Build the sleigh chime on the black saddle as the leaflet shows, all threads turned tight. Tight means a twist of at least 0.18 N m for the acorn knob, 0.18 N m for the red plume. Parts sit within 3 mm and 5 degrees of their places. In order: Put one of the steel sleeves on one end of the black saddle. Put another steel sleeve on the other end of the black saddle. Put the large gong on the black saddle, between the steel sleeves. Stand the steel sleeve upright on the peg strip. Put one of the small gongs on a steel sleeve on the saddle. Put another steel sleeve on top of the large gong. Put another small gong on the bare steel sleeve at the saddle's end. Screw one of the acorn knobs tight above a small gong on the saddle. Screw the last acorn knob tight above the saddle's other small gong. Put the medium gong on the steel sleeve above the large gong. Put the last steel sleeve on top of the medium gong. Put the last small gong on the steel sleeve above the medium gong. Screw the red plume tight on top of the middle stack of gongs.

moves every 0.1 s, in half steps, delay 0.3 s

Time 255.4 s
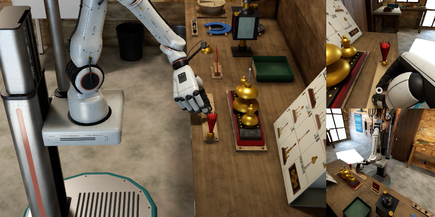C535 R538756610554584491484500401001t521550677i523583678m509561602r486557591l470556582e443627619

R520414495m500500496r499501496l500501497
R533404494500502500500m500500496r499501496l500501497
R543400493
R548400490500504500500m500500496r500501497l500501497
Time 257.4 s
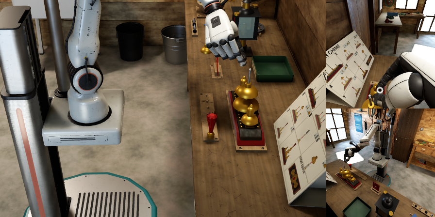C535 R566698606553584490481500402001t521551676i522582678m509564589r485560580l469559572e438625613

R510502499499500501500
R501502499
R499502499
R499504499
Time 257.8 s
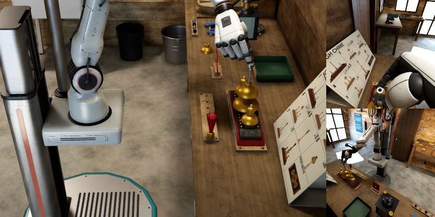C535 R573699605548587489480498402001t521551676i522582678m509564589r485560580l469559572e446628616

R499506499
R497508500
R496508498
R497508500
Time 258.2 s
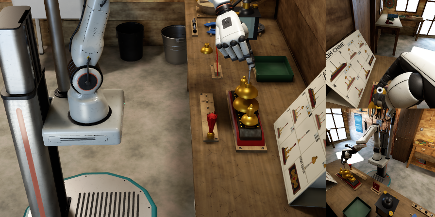C535 R574700605549587488480498402001t521551676i522582678m509564589r485560580l469559572e447628616

R499506499
hold
hold
hold
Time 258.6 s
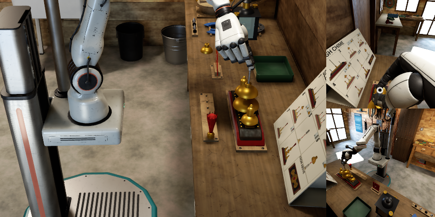C535 R574702605549587488480498402001t521551676i522582678m509564589r485560580l469559572e448628616

hold
Rt503514496r500501499
R496496498
hold
hold
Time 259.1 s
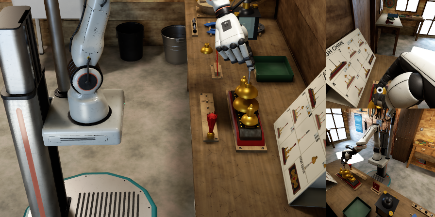C535 R574702605549587488480498402001t521551676i522582678m509564589r485560580l469559572e448628616

hold
R499516499
R499536499
R499554499
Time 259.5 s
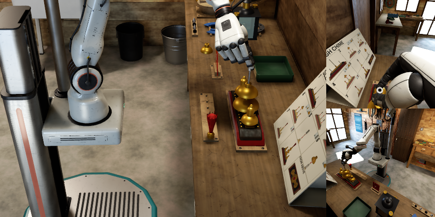C535 R573702605549587488481498402001t522551676i523582678m509564589r486561580l469559572e447628616

R497558500
R497546500
R496526498
R496510498
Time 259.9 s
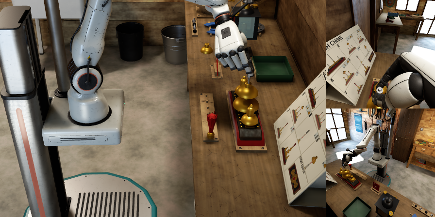C535 R573711605549587488480498402001t522551676i523582678m509564589r486561580l469559572e449629616

R499502499
hold
hold
Rt502511497i502490497
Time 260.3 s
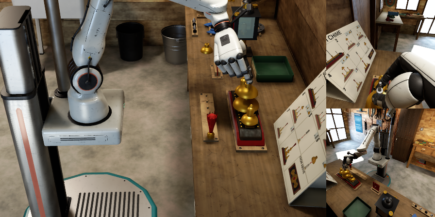C535 R573716605549586488481498402001t522551676i523582678m509564589r486561580l469559572e451629617

R496498498t500504499i500496499
R496496498t500499500i500501500
R494494500t500499500i500501500
R489480502t500499500i500502500
R480466505t500498500i500502500
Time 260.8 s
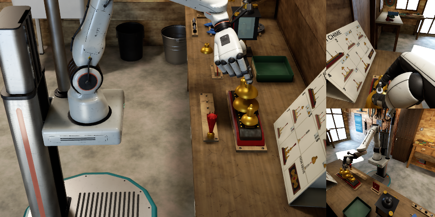C535 R573716605549587488480498402002t522550677i522583678m509564589r486561580l469559572e451629617

R468460513500496500500t500494499i499505499m500499502r500499502l500499502
R459468527500492500500t500489500i499511500m500501505r500496505
R450484552501486499500t500487500i499513500m500500507r500497509l501497507
R446500574502482496500m500496508r500499506l501499504
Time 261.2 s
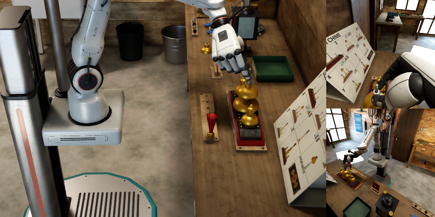C535 R570711606549586489481498402006t522547677i523586678m509564589r486561580l469559572e448628616

R446512589502480496500t499495500m499498509r500500503l501498507
R448520594501480499500m499499507r500500503l501499506
R454524597501480499500m500500503r500499504l501498504
R458526599501482499500m500500503r500500503l501500502
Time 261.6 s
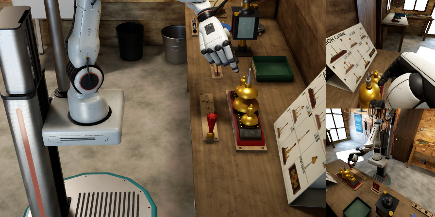C535 R560709619552585494492498400025t522534676i521599678m509561599r486557588l469557578e437625615

R459526600504482499500r500500503
R465526601504484499500
R466528602503484500500
R471530604503484500500
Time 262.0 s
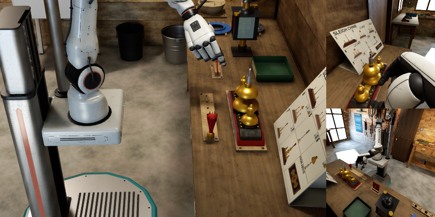C535 R550714641554584501505498400027t521533677i522600678m509561604r486557592l470555584e433625615

R472530602504484499500
R474530601503484497500
R476530601501484499500
R479530604503484500500
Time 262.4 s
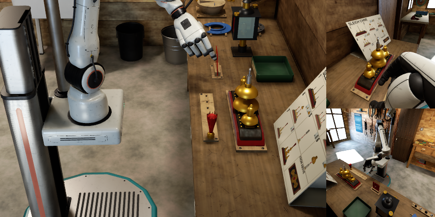C535 R543720663554583508516499401027t521533677i522600678m509561605r486557594l470555584e434626621

R480532605504484499500
R483530603504486499500
R488532604503484497500
R490532604503482497500
